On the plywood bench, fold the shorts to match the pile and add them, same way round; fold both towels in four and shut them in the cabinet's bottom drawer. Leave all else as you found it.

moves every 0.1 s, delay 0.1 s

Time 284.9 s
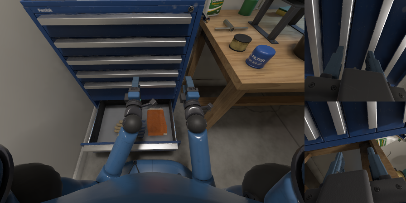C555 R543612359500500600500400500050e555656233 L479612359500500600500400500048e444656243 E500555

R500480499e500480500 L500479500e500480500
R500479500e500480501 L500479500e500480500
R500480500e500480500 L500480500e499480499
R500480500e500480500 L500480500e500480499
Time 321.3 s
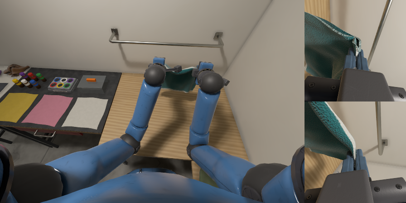C555 R559605375516545588508411544008e552646282 L510605384516545588508411544006e473639288 E500555

R488514508498502500500 L489514512498502501500
R488513510498502501500 L490513514498502501500
R489513512498501501500 L490512515498501500500
R490512513498501501500 L490513516498501500500
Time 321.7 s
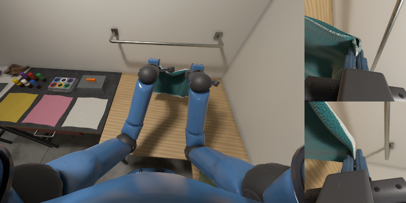C555 R554611379518547586510412546008e549647281 L505611390518548586510412547006e469640289 E500555

R489512514498501500500 L490512517498501501500
R489512515498501500500 L490511517498501501500
R490511516498501501500 L490511518498502500500
R490510517498501501500 L490511518498502500500
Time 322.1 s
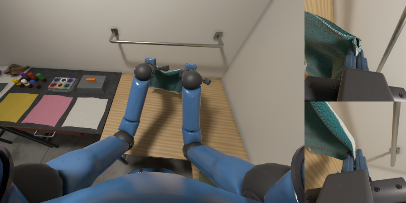C555 R549617386519550584511413549008e547646282 L500617398519550584511414549006e466639291 E500555

R491510518498501500500 L491510519498501501500
R491509518498502500500 L492509519498501501500
R491508518498502501500 L492508519498501500500
R492507518498501501500 L492508519498502500500
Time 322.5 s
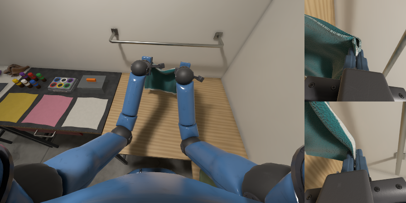C555 R545621394521553582513415551008e544644286 L496621406520553582513415552006e463637296 E500555

R493507518 L492506520498501501500
R493506519498500501500 L493506520
R494505519 L494504520499500500500
R494504520499500500500 L495505520498500500500
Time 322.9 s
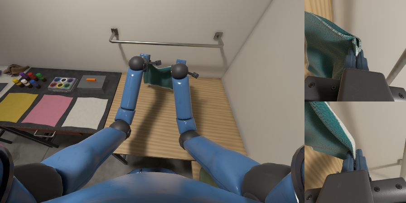C555 R542624403521555581514417554008e543640292 L493625416521555581514417554006e462633301 E500555

R495503519499500500500 L496503519
R496502518499500501500 L495502517499500501500
R497501513499500501500 L496502513
R498501508499500500500 L498501508499500500500
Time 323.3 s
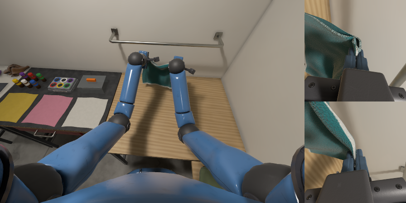C555 R540626411521557580515418555008e541636298 L491626424521557580514418555006e461628307 E500555

R499500504 L500500503
hold
hold
hold
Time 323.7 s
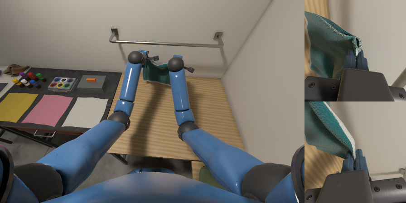C555 R539626413521557579514418555008e541635300 L491626426521557579514418556006e461626309 E500555

hold
hold
L500499500
hold
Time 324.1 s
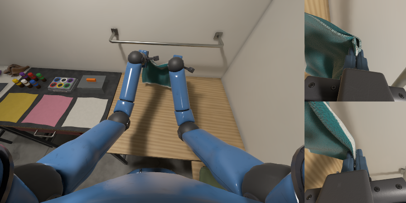C555 R539626413521557579514418555008e541635300 L491626426521557579514418556006e461626308 E500555

hold
hold
hold
hold
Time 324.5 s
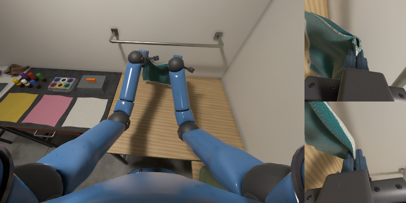C555 R539626413521557579514418555008e541635300 L491626426521557579514418556006e461626309 E500555

hold
hold
hold
hold
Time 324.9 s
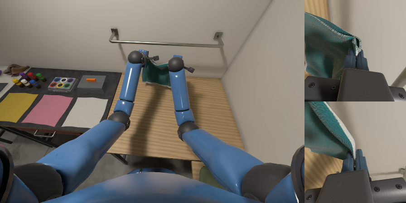C555 R539626413521557579514418555008e541635300 L491626426521557579514418556006e461626309 E500555

hold
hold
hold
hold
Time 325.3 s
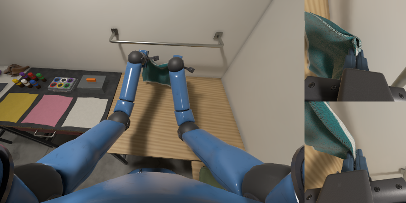C555 R539626413521557579514418555008e541635300 L491626426521557579514418556006e461626309 E500555

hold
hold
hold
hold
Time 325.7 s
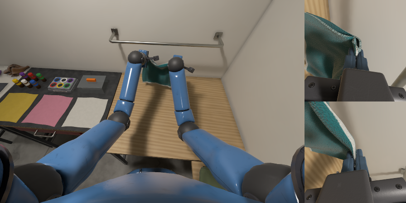C555 R539626413521557579514418555008e541635300 L491626426521557579514418556006e461626309 E500555

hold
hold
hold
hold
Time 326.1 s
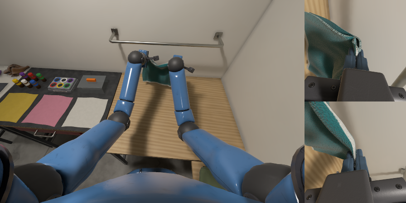C555 R539626413521557579514418555008e541635300 L491626426521557579514418556006e461626309 E500555

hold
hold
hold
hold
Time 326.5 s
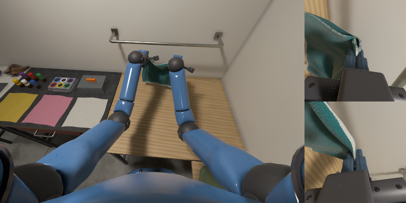C555 R539626413521557579514418555008e541635300 L491626426521557579514418556006e461626309 E500555

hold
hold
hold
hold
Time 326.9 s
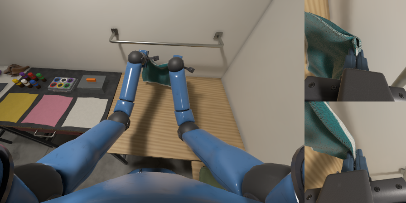C555 R539626413521557579514418555008e541635300 L491626426521557579514418556006e461626309 E500555

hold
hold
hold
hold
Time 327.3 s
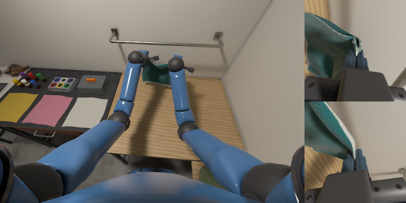C555 R539626413521557579514418555008e541635300 L491626426521557579514418556006e461626309 E500555

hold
R501503499 L499504499
R502508498 L498508499
R503513497 L496512499
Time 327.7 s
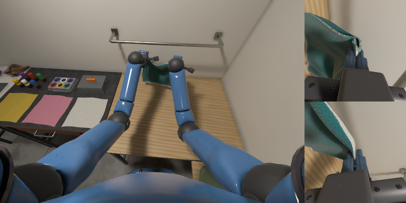C555 R539627413521557579514418555008e541635300 L491628425521557579514418556006e461626308 E500555

R503515495 L495514497
R501514491 L495514493
R498511487 L495511488
R495508482499500500500 L495509482
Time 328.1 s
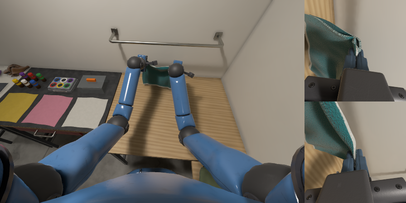C555 R540634410521557579515418555008e542638295 L489634423521557579514418556006e460629305 E500555

R494507478 L494507478499500501500
R494508478 L494508478
R495510480 L495510480
R495511482 L496511481
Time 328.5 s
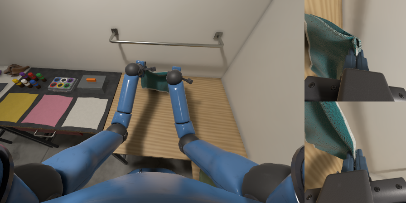C555 R538638401521558579514418556008e542643288 L486638414520558579515419556006e458636298 E500555

R495512482499500501500 L496512482499500500500
R496513482 L495513483
R496514483 L495513483
R495514483 L496514483
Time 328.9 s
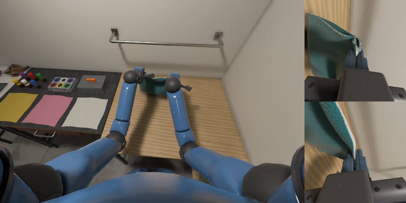C555 R536643393520558579515419556008e543647280 L484643406520559578515419557006e456641290 E500555

R495514483499500500500 L496514483499500500500
R496514484 L496514484
R496514484 L496515484
R496515484499500500500 L496515484
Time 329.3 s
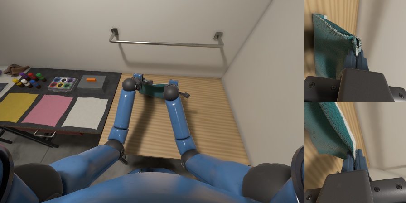C555 R534650386520559578515419557008e544650272 L483650399520559578515419557006e454646283 E500555

R496515484 L496515484
R496515485 L496515485499500501500
R496515485 L496515485
R496516485 L496515485
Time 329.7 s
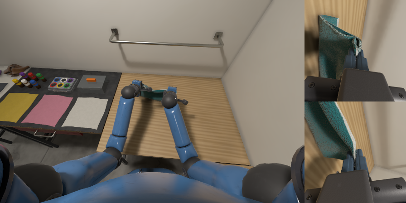C555 R532657379521560578515420558008e545652265 L481657392520560578515420558006e452649275 E500555

R496516485 L496516485
R496515485499500500500 L496516485499500500500
R496516485 L496516485
R497516485 L496516485
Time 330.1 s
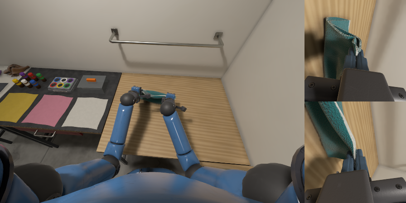C555 R530664372521560577515420558008e547654258 L479664385520560577515420558006e450652267 E500555

R497516485 L496516486
R496516486 L496516486
R496517486499500501500 L497517485
R496517486 L497517485499500500500
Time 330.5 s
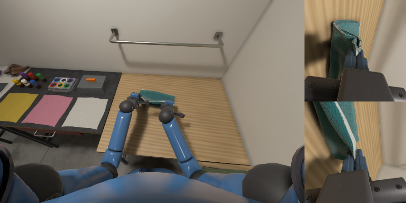C555 R528671365520560577515420558008e549655251 L477671379520560577515420558006e448654259 E500555

R496516486 L497516486
R496516486 L496516486
R497517486 L496517486
R497517486499500500500 L496517486
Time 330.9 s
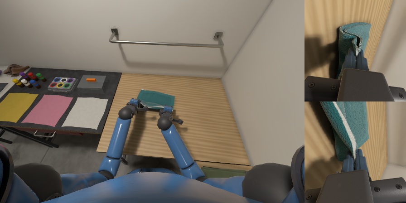C555 R527679359520561577516421559008e552655245 L475679373520561577515421559006e447655251 E500555

R497517486 L497517486499501500500
R497515488 L497515488
R497514489 L497513490
R497510492 L498511492
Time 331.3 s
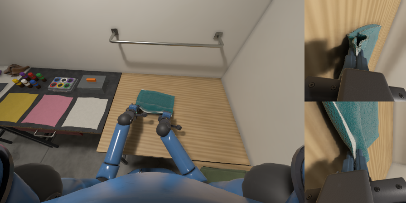C555 R525686353520561576516421559008e555655241 L474686367521561576516421559006e445655245 E500555

R498507495 L499507494
R499504497 L499503497
hold
L500500500
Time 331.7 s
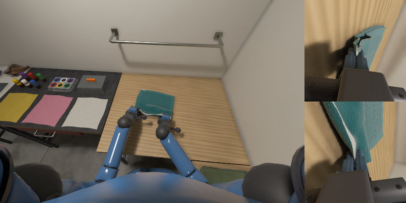C555 R524689351520561576516421559008e556655239 L473688365521561576516421559006e444655242 E500555

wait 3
R500498500500500500516 L500499500500500500518
R500497499 L500497499
R500497499 L500496499
R500497499 L500497499
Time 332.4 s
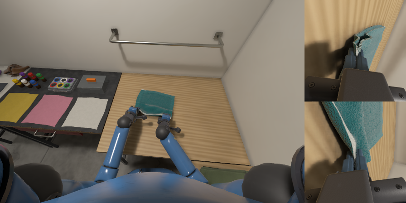C555 R525688351520561576516421559008e556655239 L473688365521561576516421559012e444655242 E500555

R500496499 L500497500
R500497499 L500497499
R499497495499500500500 L499496495499500501500
R498496490497500501500 L498496490497500501500
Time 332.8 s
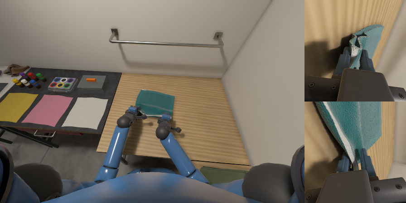C555 R524687351520561576516421559024e556655239 L473686364521562576516421560024e444655242 E500555

R496494484496500501500 L496493485496500501500
R495492480495500501500 L495492482495500501500
R495491483494502503500 L495492482496501503500
R495492489494504504505 L494492484497502505506
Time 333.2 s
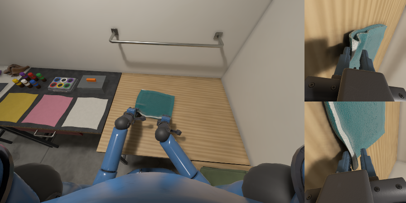C555 R523684343519567572518426565024e558655237 L471684357519567572518426564024e444655238 E500555

R495492495495508505500 L494493488500504507500
R495493498496512507509 L494493491503507509510
R494492501497514508500 L494493493504508510500
R494493501496513507500 L494494494504507509500
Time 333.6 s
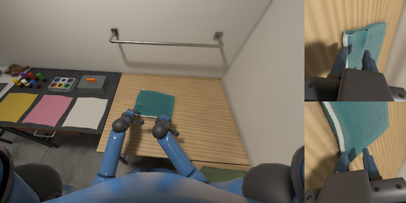C555 R521680341522574564534433566033e555655241 L469680352517568571532428561034e443654233 E500555

R496496500497508504500 L497496497503504506500
hold
hold
hold
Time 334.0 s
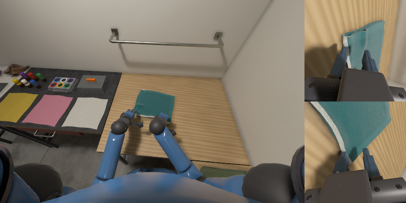C555 R519679341525577559543437564033e552655245 L468679351516567573540428557034e442654231 E500555

hold
R498499501500502502500 L499499499500502501500
R496499501499505503503 L498498498501503503505
R494498502498507504500 L497498497503504505500
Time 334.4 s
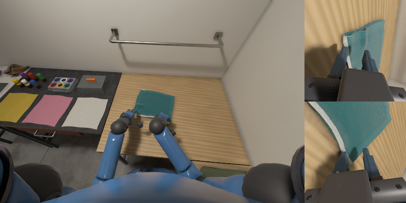C555 R519679342524577559546438563033e551655246 L467679351516567573542429556034e442654231 E500555

R492498503497510505506 L497498497504506507509
R490498504497512506500 L496497496504507509500
R489498503496513507509 L495497495504507510510
R489498503496513507500 L495498495504507510500
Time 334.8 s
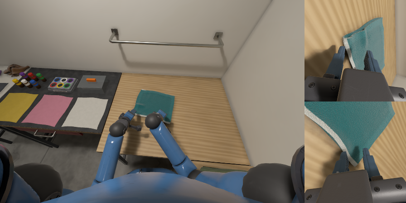C555 R515678343527582551561445557033e546654252 L466678349515564575555431548048e442653228 E500555

R490499504496513507512 L496498496505508509504
R491499504496513507500 L496498496505508510500
R491499503496513507503 L496498495504507510504
R490500503496513507500 L497498495504508510500
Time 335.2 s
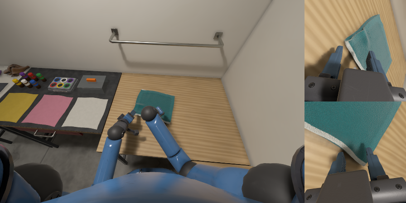C555 R510677345527588540577455546048e541653260 L464677347515561578570438535056e441653224 E500555

R491500504496513507503 L497498496505508510504
R492500504496513508500 L496499496505507509500
R492500503496513508503 L496499496504507509505
R491499503496513507500 L496499495504508510500
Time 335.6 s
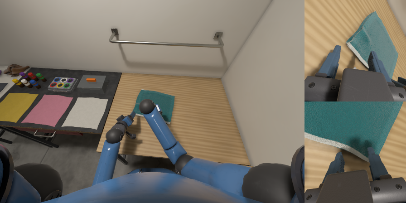C555 R506678346524593529589467531054e536650267 L462676345515558580582448522065e441652220 E500555

R492500503496513507503 L497498495505508510504
R493500504496513507500 L497499496505508510500
R493500504496513507500 L497500496504508510505
R493501503497512507500 L497500496504508510500
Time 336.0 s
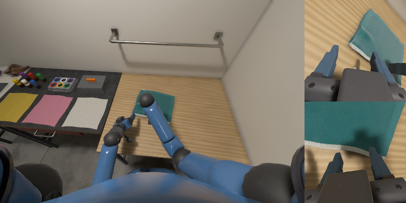C555 R503678348519596519597479513057e533648273 L461676343517555582591460508074e441650216 E500555

R494502504497512507504 L497499495505508510505
R494506504496512506500 L497500495505508511500
R494508504497511506500 L498500496505509512505
R495511504497511506500 L498501496506509512500
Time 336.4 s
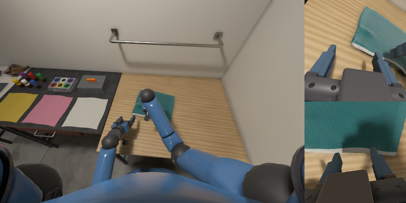C555 R500680349512599511599489496061e532646278 L460676341518551584597476494084e442649213 E500555

R495512504497511506504 L498502496505509511504
R495512503497510506500 L498501496504508510500
R496511503498508505500 L498501497504507509500
R498508503498506504500 L499501498504506507500
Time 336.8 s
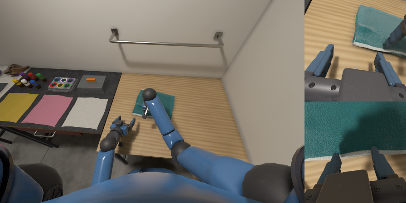C555 R498685351504600505598497480065e533645280 L459677339521548585598493480088e444648210 E500555

R498507502499504503500 L499500498503504505500
R499509500500502501500
R500511499500501500500 L500500499500500500503
R500510500
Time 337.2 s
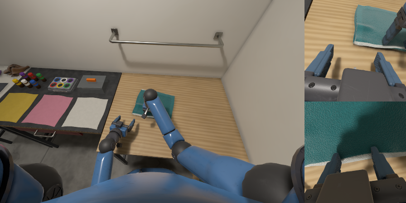C555 R497689352501600504597500475065e533645280 L458677339522547585597500475088e445648209 E500555

R500508500
R500506500
R500504500
hold
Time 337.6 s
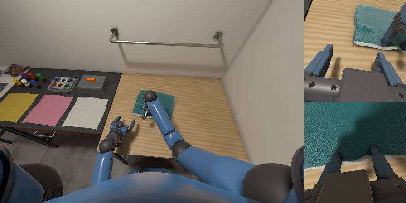C555 R497692352501600503597500474065e533645280 L458677339522547585597500475091e445648209 E500555

hold
R501502500500500500493 L500500501
hold
hold
R500502500500500500504
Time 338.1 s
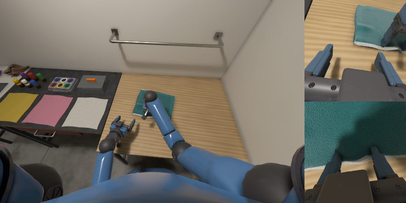C555 R497692352501600504597500474065e534645280 L458677339522547585597500475091e445648209 E500555

R500501500
hold
R500501500500500500494
hold
hold
